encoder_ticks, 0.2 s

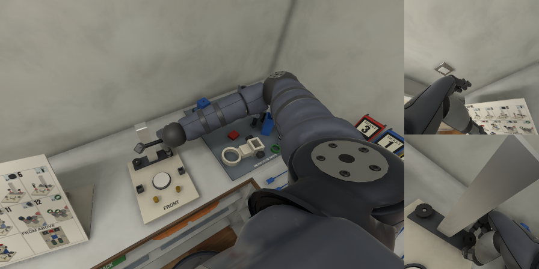R joints 67 50 -99 112 27 -69 94, 517 -209 49, 0 2 -100, 97 -23 0, 20, tips 14 23 125, 15 70 126, 7 45 69, -10 42 62, -22 41 56. L joints 103 47 -70 104 75 -96 54, 550 200 443, 0 0 -100, -100 0 0, 96, tips 15 12 123, 21 -106 124, 4 -106 125, -13 -107 122, -28 -104 102. Torso joints 738. Base. Head -40 50. Camera 109 -49 644, 49 -41 -77, -64 -76 0
2815,2613,923,3317,2350,1260,3121,20,14,23,125,15,70,126,7,45,69,-10,42,62,-22,41,56,3222,2581,1248,3231,2899,961,2659,96,15,12,123,21,-106,124,4,-106,125,-13,-107,122,-28,-104,102,738,0,0,2048,1591,2621

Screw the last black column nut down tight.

2815,2613,924,3317,2350,1260,3120,16,0,27,125,29,66,126,7,45,69,-10,42,62,-22,41,56,3222,2581,1248,3231,2899,961,2659,96,15,12,123,21,-106,124,4,-106,125,-13,-107,122,-28,-104,102,738,0,0,2048,1592,2620
